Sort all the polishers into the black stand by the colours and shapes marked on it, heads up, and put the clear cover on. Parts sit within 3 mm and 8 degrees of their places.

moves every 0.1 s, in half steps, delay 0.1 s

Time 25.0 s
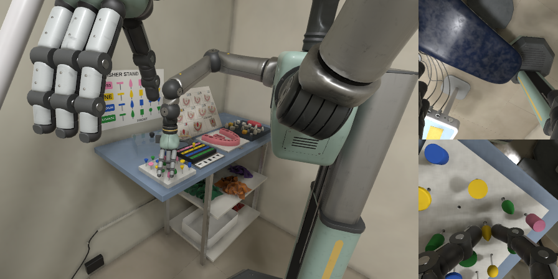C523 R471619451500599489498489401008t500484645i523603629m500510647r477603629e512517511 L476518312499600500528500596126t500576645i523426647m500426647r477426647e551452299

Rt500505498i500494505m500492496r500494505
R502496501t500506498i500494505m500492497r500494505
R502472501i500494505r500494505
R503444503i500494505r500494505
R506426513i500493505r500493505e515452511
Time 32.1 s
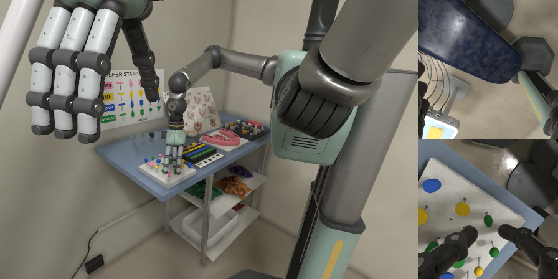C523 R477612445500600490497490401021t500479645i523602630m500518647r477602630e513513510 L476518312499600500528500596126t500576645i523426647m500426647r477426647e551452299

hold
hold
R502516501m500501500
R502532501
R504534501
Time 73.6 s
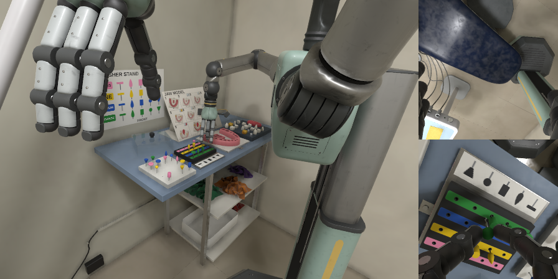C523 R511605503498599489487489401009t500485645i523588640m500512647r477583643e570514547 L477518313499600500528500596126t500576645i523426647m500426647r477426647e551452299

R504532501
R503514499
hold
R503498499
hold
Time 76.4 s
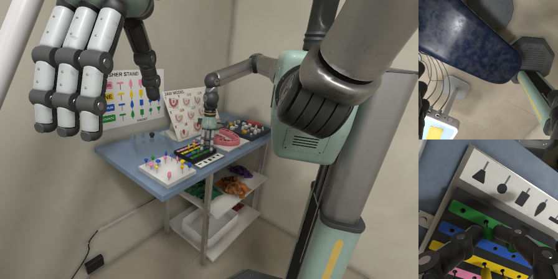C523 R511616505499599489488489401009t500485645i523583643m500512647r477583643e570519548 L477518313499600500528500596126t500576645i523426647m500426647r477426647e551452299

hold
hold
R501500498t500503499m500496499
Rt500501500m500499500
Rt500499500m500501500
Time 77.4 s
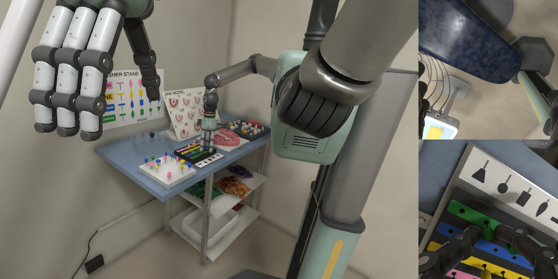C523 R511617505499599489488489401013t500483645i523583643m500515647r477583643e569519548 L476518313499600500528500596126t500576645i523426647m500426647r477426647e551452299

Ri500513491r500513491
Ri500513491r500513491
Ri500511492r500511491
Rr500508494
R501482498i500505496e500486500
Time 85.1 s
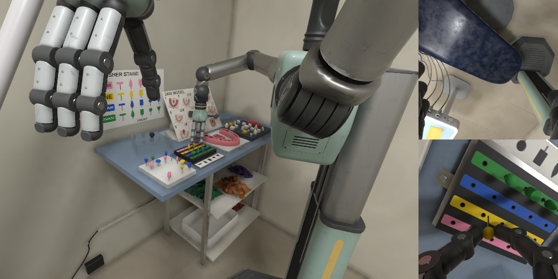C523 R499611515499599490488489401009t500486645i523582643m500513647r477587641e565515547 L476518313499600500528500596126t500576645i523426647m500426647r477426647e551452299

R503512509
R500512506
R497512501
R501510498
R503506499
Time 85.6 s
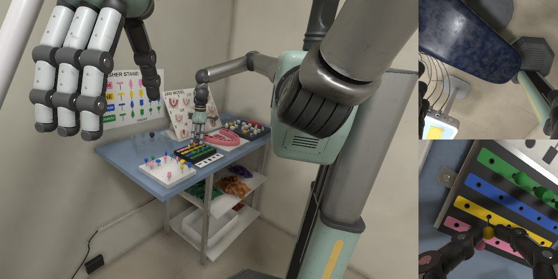C523 R499614517499599489487489401009t500486645i523582643m500513647r477587641e564516547 L477518313499600500528500596126t500576645i523426647m500426647r477426647e551452299

hold
hold
hold
R501504498
R501510496
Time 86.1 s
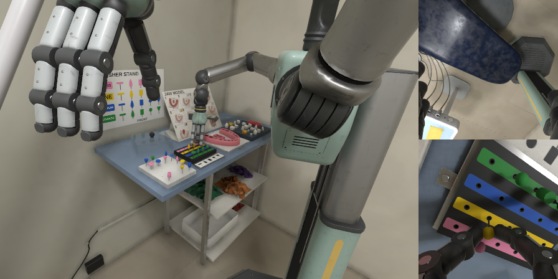C523 R499615517498599489487489401009t500486645i523582643m500513647r477587641e564516547 L477518313499600500528500596126t500576645i523426647m500426647r477426647e551452299

R502512494
R502510494
R503506497
hold
hold
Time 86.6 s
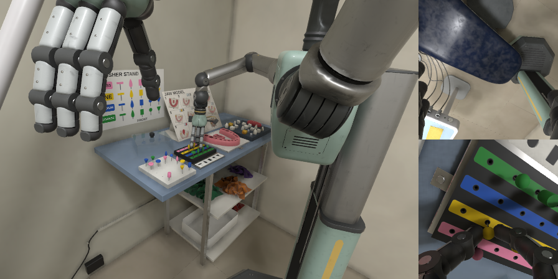C523 R499617516499599490488489401009t500486645i523582643m500513647r477587641e563517546 L476518313499600500528500596126t500576645i523426647m500426647r477426647e551452299

hold
hold
Rt500505498m500493498r500504498
Rt500502499m500498499r500501499
Rt500499500m500501500r500499500
Rr500498501
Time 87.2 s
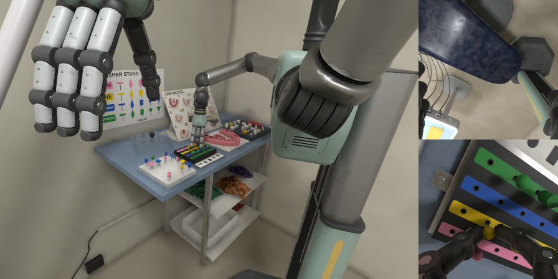C523 R499617516499599490487489401010t500486645i523582643m500514647r477588641e563517546 L476518313499600500528500596126t500576645i523426647m500426647r477426647e551452299

Rt500499500r500497502
Rt500498500m500501500r500498501
Rt500496500i500501499m500503500r500499501
Rt500494500i500508496m500506500r500506496
Ri500511494m500504500r500513491
Ri500515490r500509493
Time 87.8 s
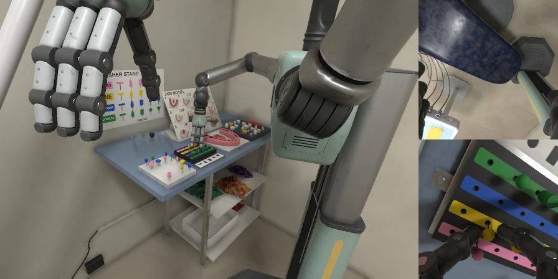C523 R499617516499599489487489401019t500481645i523586641m500518647r477588641e563517546 L477518313499600500528500596126t500576645i523426647m500426647r477426647e551452299

Ri500513491r500510493
Rr500508494
R501494498i500505496
R499470497i500502498e502484501
R493450489r500501499e495476496
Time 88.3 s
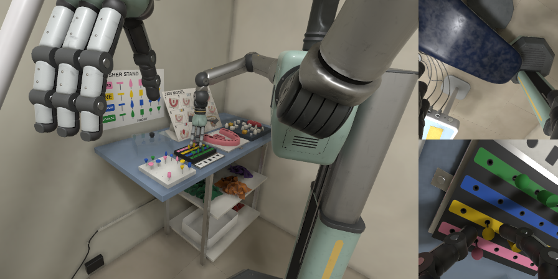C523 R499616516499599489487489401023t500479645i523601631m500519647r477601631e563517546 L476518313499600500528500596126t500576645i523426647m500426647r477426647e551452299

R474456464500502500500i500503497r500502498e470478490
R452476439500504500500e437484480
R438492426r500503497e419486472
R436502423500504500500e413492464
R439504422
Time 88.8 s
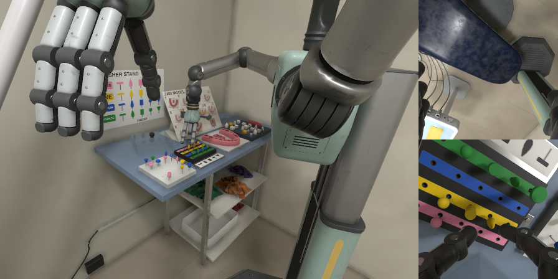C523 R486609501498599490485489402023t500479645i523600632m500519647r477600631e548512540 L476518312499600500528500596126t500576645i523426647m500426647r477426647e551452299

R439502422500504500500
R441502422
R442502425499504502500
R443502427
R447502431499502502500e436500444
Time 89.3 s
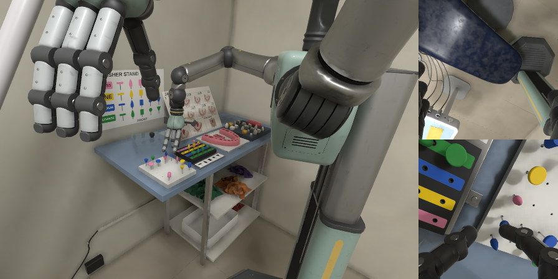C523 R471610482498599490482489402023t500479645i523600632m500519647r477600631e531513530 L476518312499600500528500596126t500576645i523426647m500426647r477426647e551452299

R460502447500502500500
R472500464499502502500
R488500484
hold
R502498501
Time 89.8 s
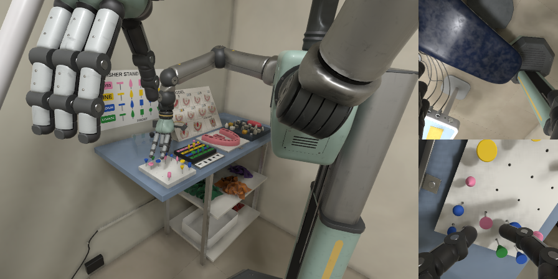C523 R463611471498599490480489403023t500479645i523600632m500519647r477600631e520513520 L476518312499600500528500596126t500576645i523426647m500426647r477426647e551452299

hold
R502502501
R502516501t500498500m500502500
R502530501
R504532501
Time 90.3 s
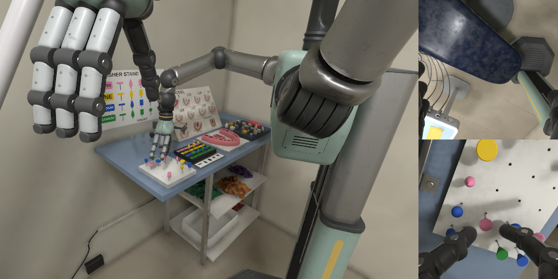C523 R463613471497599489481489403024t500478645i523600632m500520647r477600631e520514520 L476518312499600500528500596126t500576645i523426647m500426647r477426647e551452299

R503524503
R502512501500500500500m500501499
hold
hold
hold
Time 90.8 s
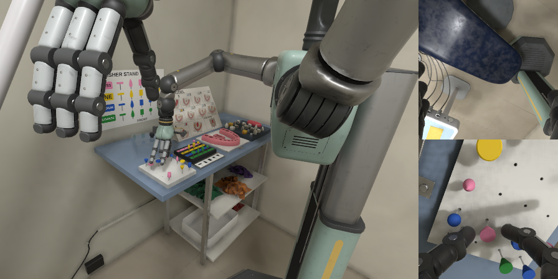C523 R463618471498599489480489403027t500477645i523600632m500522646r477600631e519517519 L476518312499600500528500596126t500576645i523426647m500426647r477426647e551452299

Rt500503499i500503497m500499500r500502498
Rt500506499m500496500
Rt500506500
Ri500503497m500496500
Rt500504500m500496500
Rt500505500m500496500
Rt500505500m500496500
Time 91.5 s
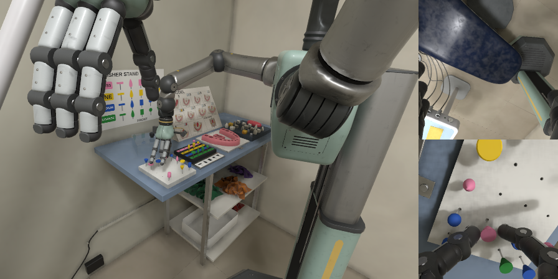C523 R462618471498599489480489403016t500483645i523599632m500517646r477600632e519517519 L476518312499600500528500596126t500576645i523426647m500426647r477426647e551452299

Rt500501500m500499500
Rt500502499i500503498m500494498r500502498
Rt500504498i500499501m500491497r500499501
R504494501i500496503r500496503
R504470501t500506498i500494505m500492497r500495504
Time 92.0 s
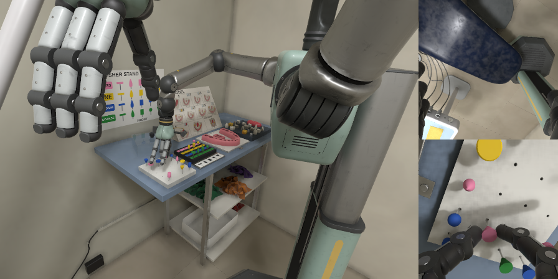C523 R462617471498599489480489403012t500485645i523600632m500515646r477599633e519517519 L476518312499600500528500596126t500576645i523426647m500426647r477426647e551452299

R503444503i500494505r500495504
R508426509i500494504r500495504
R516424522i500497502e524454516
R533444548i500498501r500498501
R548468572i500496502
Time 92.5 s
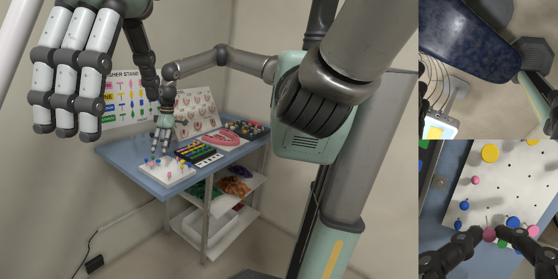C523 R465602475497599490481489402010t500486645i523591638m500514646r477592638e526508524 L476518312499600500528500596126t500576645i523426647m500426647r477426647e551452299

R559490586
R560498588500502500500i500495503
R561500586i500495503
R561498586e573502540
R561498586e573500534
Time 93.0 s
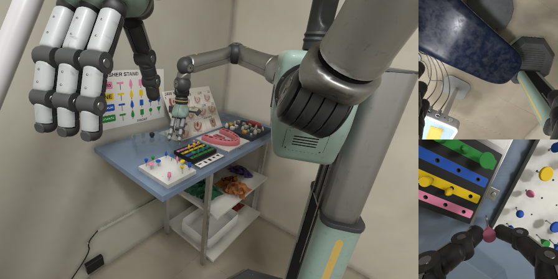C523 R478600495497599489480489403010t500486645i523586641m500514646r477587641e542508537 L476518313499600500528500596126t500576645i523426647m500426647r477426647e551452299

R561498586
R563498587
R559502584501502498500
R549520570
R537540554
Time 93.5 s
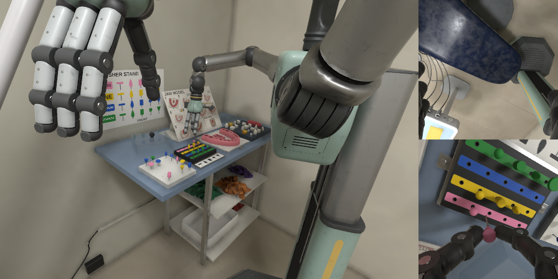C523 R494600519497599489479489403010t500486645i523583643m500514646r477587642e564511546 L477518313499600500528500596126t500576645i523426647m500426647r477426647e551452299

R522546530
R510540509
R503524499
hold
hold
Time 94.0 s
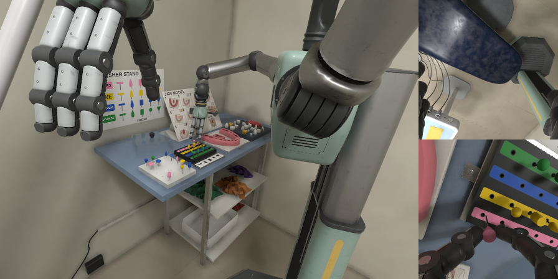C523 R499610526498599489479489403010t500486645i523583643m500514646r477587642e568516547 L476518313499600500528500596126t500576645i523426647m500426647r477426647e551452299

hold
hold
hold
R501498498
R499498497
hold
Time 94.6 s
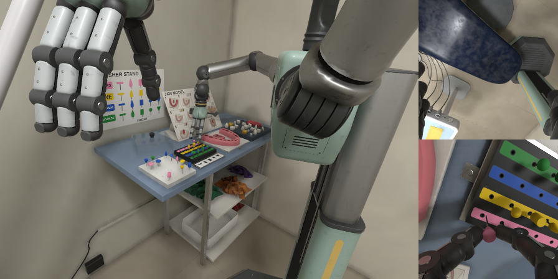C523 R499610526498599490479489403010t500486645i523583643m500514646r477587642e569516547 L476518313499600500528500596126t500576645i523426647m500426647r477426647e551452299

hold
R503498499
hold
R501502503
R501508509
R501512509
R501514504e490496497
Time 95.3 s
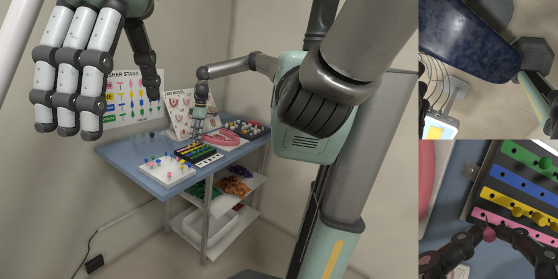C523 R499611527498599490479489403010t500486645i523583643m500514646r477587642e568516547 L477518313499600500528500596126t500576645i523426647m500426647r477426647e551452299

R500512500e494496500
R500508500
hold
R503502499
hold
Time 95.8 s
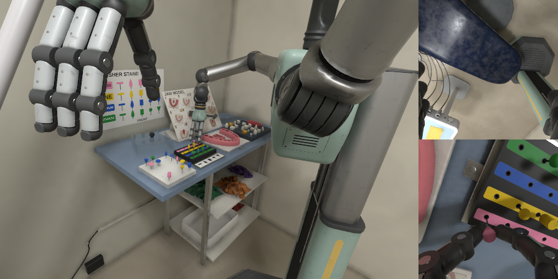C523 R498614528498599490479489403010t500486645i523583643m500514646r477587642e567516547 L477518313499600500528500596126t500576645i523426647m500426647r477426647e551452299

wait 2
R503504499
R503510499
R503512499
R501510496
hold
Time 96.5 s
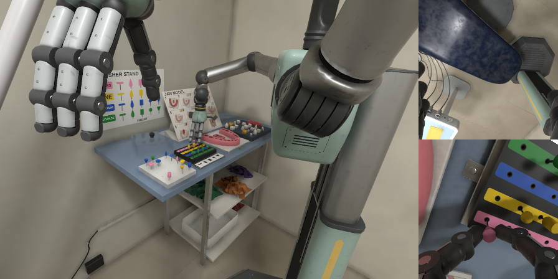C523 R498616528498599490479489403010t500486645i523583643m500514646r477587642e567517547 L477518313499600500528500596126t500576645i523426647m500426647r477426647e551452299

R503500499
Ri500499500
hold
Rt500503499m500496499r500504498
Rt500501500i500501500m500498500r500501499
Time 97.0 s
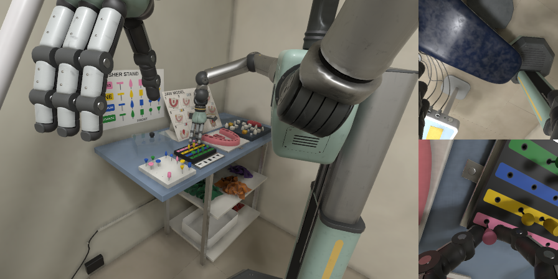C523 R498617527498599490479489403008t500487644i523582643m500513646r477587642e567517547 L477518313499600500528500596126t500576645i523426647m500426647r477426647e551452299

Rt500499500m500501500r500499500
Rr500498501
Rt500499500r500497502
Rt500499500m500501500r500498501
Rt500496500i500501499m500503500r500499501
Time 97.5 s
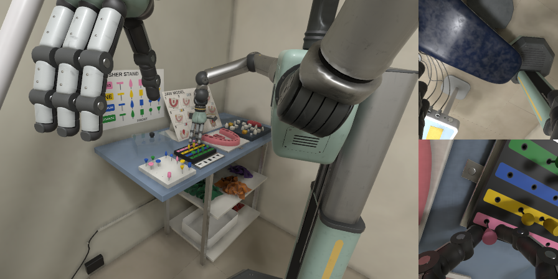C523 R498617527498599490479489403011t500486645i523583643m500515646r477586642e567517547 L477518313499600500528500596126t500576645i523426647m500426647r477426647e551452299

Rt500492500i500507496m500507500r500506496
Ri500512492r500513491
Ri500513491m500504500r500508494
Ri500511492r500512490
Ri500508493m500500501
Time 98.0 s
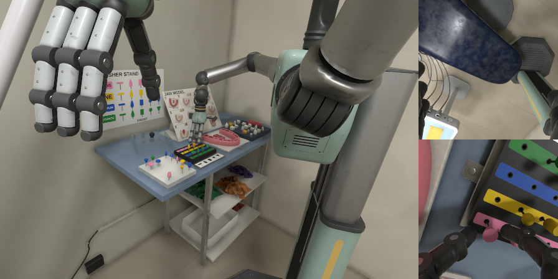C523 R498617527498599490479489403025t500478645i523595635m500521646r477592638e567517547 L477518313499600500528500596126t500576645i523426647m500426647r477426647e551452299

R501494498i500505495r500508493
R497468495i500503497
R490444486r500506495
R467454460
R444480432r500506495e429480479
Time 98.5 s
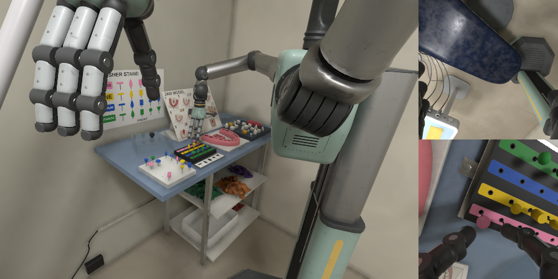C523 R497609525497599490479489403025t500478645i523602629m500521647r477597634e567515547 L477518313499600500528500596126t500576645i523426647m500426647r477426647e551452299

R432496417e412486472
R428500416500498500500r500503497e408490465
R432502417e413496462
R434502418e415496456
R432502417r500503497
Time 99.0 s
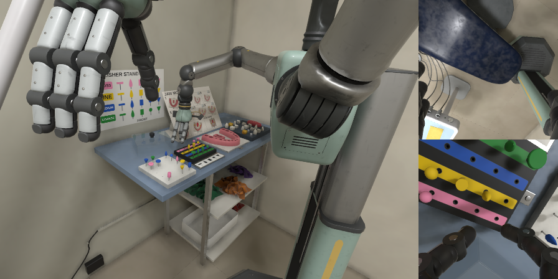C523 R478609504498599490480490403025t500478645i523602629m500521647r477600631e545512539 L476518312499600500528500596126t500576645i523426647m500426647r477426647e551452299

R432504417
R432502417
R431502419
R433502420499498502500
R440502426
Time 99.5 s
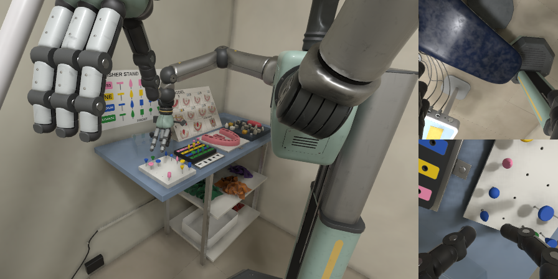C523 R459610481498599490480489403025t500478645i523602629m500521647r477600631e523513523 L476518312499600500528500596126t500576645i523426647m500426647r477426647e551452299

R453500443e452502441
R468500461
R483498480
R497500495
hold
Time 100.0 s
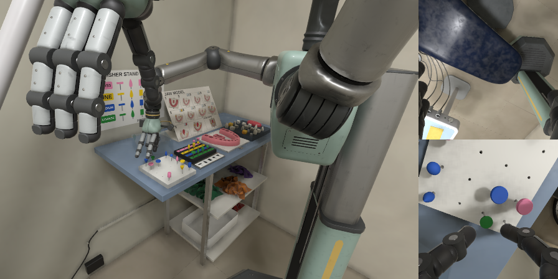C523 R449610469498599490480489403025t500478645i523602629m500521647r477600631e512514510 L476518312499600500528500596126t500576645i523426647m500426647r477426647e551452299

hold
hold
R502498501
hold
R503498503
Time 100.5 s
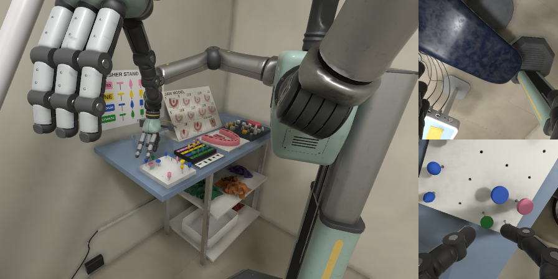C523 R449610470498599489480489403025t500478645i523602629m500521647r477600631e512514510 L476518312499600500528500596126t500576645i523426647m500426647r477426647e551452299

hold
hold
hold
R504516501t500499500m500501500
R504532501
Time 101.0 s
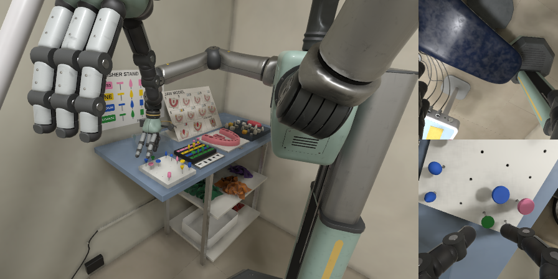C523 R449611470497599489480489403025t500478645i523602629m500521647r477600631e513514510 L476518312499600500528500596126t500576645i523426647m500426647r477426647e551452299

R504534501
R502524501
R502512501
hold
hold
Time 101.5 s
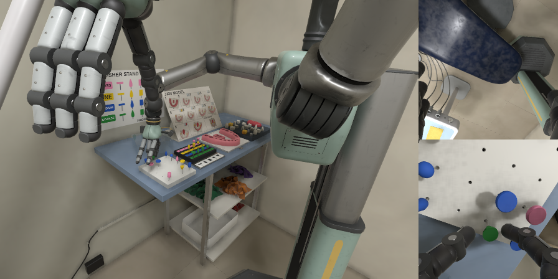C523 R449617470498599489480489403027t500477645i523602629m500522647r477600631e512518510 L476518312499600500528500596126t500576645i523426647m500426647r477426647e551452299

Rt500502500m500497500r500502498
Rt500505500m500494500
hold
Rt500505500m500494500
Rt500505500m500494499
Rt500505500m500494499
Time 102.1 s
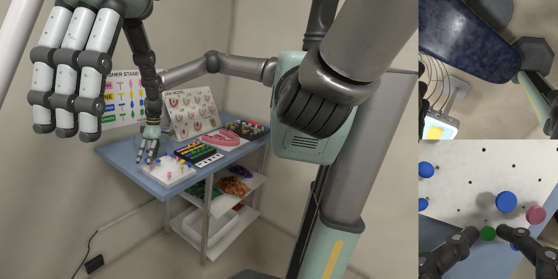C523 R449617470498599489480489403016t500482645i523602629m500515647r477600632e512518510 L476518312499600500528500596126t500576645i523426647m500426647r477426647e551452299

Rt500502500m500497500
Rt500502499i500499501m500495498r500502498
R504494501t500505498i500496503m500491496r500499501
R502470501i500494505r500496503
R504444501t500506498i500494505m500491497r500495504
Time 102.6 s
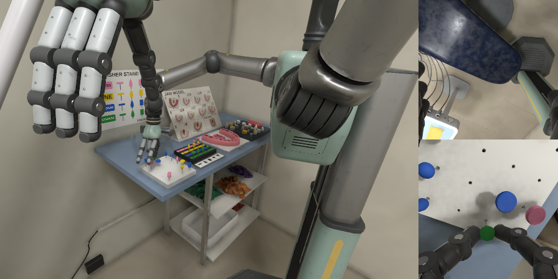C523 R450616470498599489480489403011t500483645i523600631m500512646r477598633e512518510 L476518312499600500528500596126t500576645i523426647m500426647r477426647e551452299

R513426506i500494505r500495504
R525422514i500493505m500492498r500494504e521454519
R551442531i500493504r500496503e538462539
R578470546i500493504e558480562
R592490554i500494504r500497502e567494567
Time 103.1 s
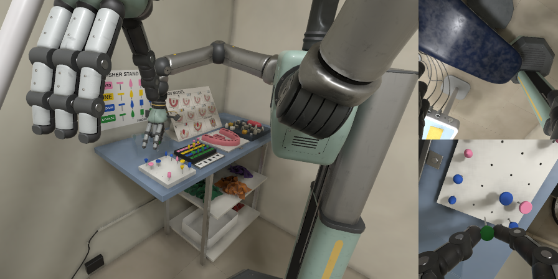C523 R457600474497599490480489402010t500484645i523590638m500512647r477591638e518508516 L476518312499600500528500596126t500576645i523426647m500426647r477426647e551452299

R593494557r500499500
R592498553i500496503
R594498553501502498500i500496502r500499501
R594500553r500495503
R594500553r500496502
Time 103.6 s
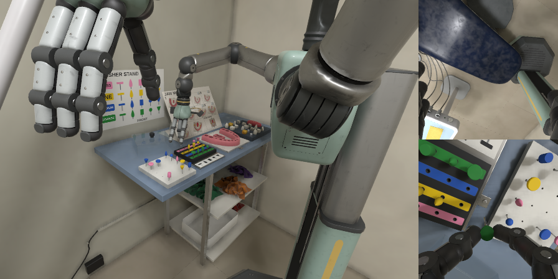C523 R482599489497599490480489403009t500484645i523584642m500512647r477590639e539508535 L477518312499600500528500596126t500576645i523426647m500426647r477426647e551452299

R594498553r500499500
R592498553r500499500
R594498553r500497501e602516530
R591502552e603518525
R578520544e586524515
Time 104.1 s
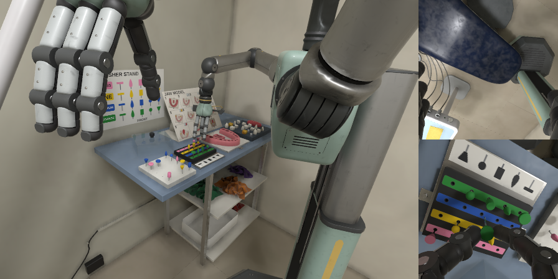C523 R506599503497599490480489403009t500484645i523582643m500512647r477584642e566512546 L477518313499600500528500596126t500576645i523426647m500426647r477426647e551452299

R561538534
R534546519
R513542506501502498500
R503524499
R501508498500500500500
